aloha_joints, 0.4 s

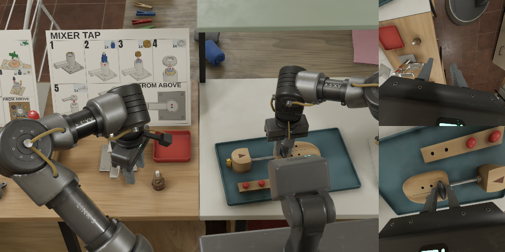R joints 105 9 -115 81 -70 18 158, 583 -112 56, 0 0 -100, -5 100 0, 24. L joints 147 40 -127 124 -70 36 -132, 418 300 242, -1 -1 -100, -88 47 0, 42. Torso joints 710. Base. Camera -462 226 1409, 65 -5 -76, -10 -99 -3
[2.557, 0.701, -2.217, 2.164, -1.220, 0.629, -2.301, 0.38, 1.837, 0.160, -2.005, 1.405, -1.229, 0.322, 2.766, 0.21, 0.710, 0.000, 0.000, 0.000]

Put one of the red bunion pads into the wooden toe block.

[2.557, 0.701, -2.217, 2.165, -1.220, 0.629, -2.301, 0.38, 1.862, 0.162, -1.994, 1.410, -1.247, 0.342, 2.753, 0.21, 0.710, 0.000, 0.000, 0.000]
